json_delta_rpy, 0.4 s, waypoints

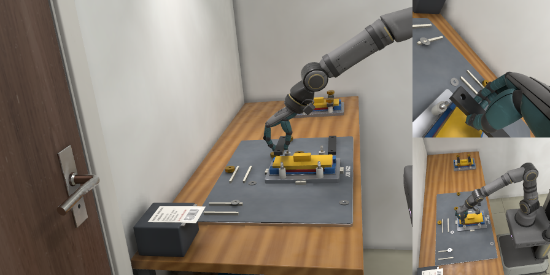R 506 10 861, 1 -1 -100, 100 -1 1, 19, tips 12 22 105, 18 53 106, 4 53 106. Base. Camera 285 1287 1338, 30 -90 -31, -95 -27 -14

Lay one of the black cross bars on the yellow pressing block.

{"arm": {"position": {"x": -7.9, "y": 6.1, "z": -7.0}, "rotation": {"roll": 0.1, "pitch": 0.4, "yaw": 0.1}, "grip": 0.05, "thumb": {"thumb_x": 1.9, "thumb_y": 21.2, "thumb_z": -6.6}, "index": {"index_x": -1.3, "index_y": -11.6, "index_z": -4.1}, "middle": {"middle_x": 0.3, "middle_y": -6.5, "middle_z": -2.3}}, "base": {"forward": -0.1, "left": -0.1, "turn_left": 0.0}}
